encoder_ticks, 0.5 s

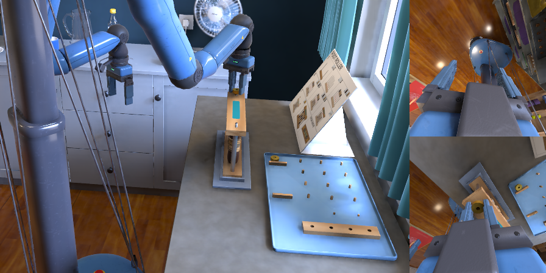R joints -19 27 83 0 -109 -4, 561 -49 207, 1 0 -100, 39 -92 0, 27. L joints 6 -29 132 0 -103 0, 256 233 144, 0 0 -100, 10 -100 0, 94. Torso joints 823. Base. Camera -476 -1188 832, 55 69 -47, 80 -60 4
1830,2351,2990,2047,808,2005,27,2116,1722,3548,2051,875,2046,94,823,0,0,2048

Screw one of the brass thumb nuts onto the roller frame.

1828,2350,2986,2045,809,2683,21,2115,1723,3548,2051,874,2047,94,823,0,0,2048
